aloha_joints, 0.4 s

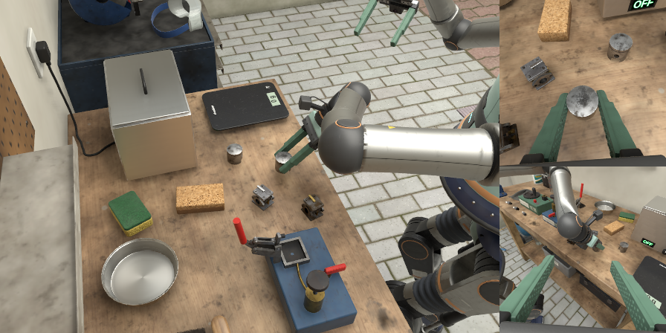R joints 45 34 -14 116 -80 87 -21, 400 -79 270, 8 89 -46, 99 -11 -4, 80. L joints 91 29 -112 109 -131 94 126, 496 196 47, 51 44 -74, 65 -76 0, 39. Torso joints 370. Camera 196 892 830, 33 -60 -73, -87 -49 0
[1.596, 0.498, -1.949, 1.900, -2.288, 1.648, 2.207, 0.48, 0.780, 0.598, -0.239, 2.033, -1.394, 1.517, -0.369, 1.00, 0.370]

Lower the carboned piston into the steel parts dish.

[1.736, 0.664, -1.929, 1.881, -2.192, 1.630, 2.052, 0.35, 0.792, 0.597, -0.238, 2.032, -1.390, 1.520, -0.361, 1.00, 0.365]
